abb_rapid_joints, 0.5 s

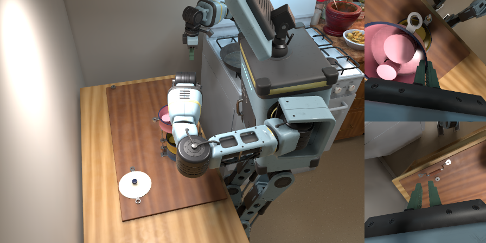R joints 99 93 -76 132 100 -100 -138, 274 -412 261, 0 0 -100, 3 100 0, 15. L joints 98 20 -82 116 93 -98 -47, 333 36 232, -1 1 -100, -61 79 1, 4. Torso joints 510. Base. Camera 402 922 1097, -5 -72 -69, -100 6 0
T_ROB_R: MoveAbsJ [99.3,92.6,-76.0,132.2,99.6,-100.1,-138.0], vmax, fine, tool0;
T_ROB_R: g_MoveTo 15.2;
T_ROB_L: MoveAbsJ [98.4,20.4,-82.1,115.8,92.9,-97.6,-47.1], vmax, fine, tool0;
T_ROB_L: g_MoveTo 4.2;
Set_torso [510.0];
Set_base [0.0,0.0,0.0];

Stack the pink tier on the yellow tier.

T_ROB_R: MoveAbsJ [99.3,92.6,-76.0,132.2,99.6,-100.0,-138.0], vmax, fine, tool0;
T_ROB_L: MoveAbsJ [98.1,18.4,-82.2,116.4,92.5,-97.3,-50.5], vmax, fine, tool0;
T_ROB_L: g_MoveTo 0.0;
Set_base [0.1,0.1,0.0];
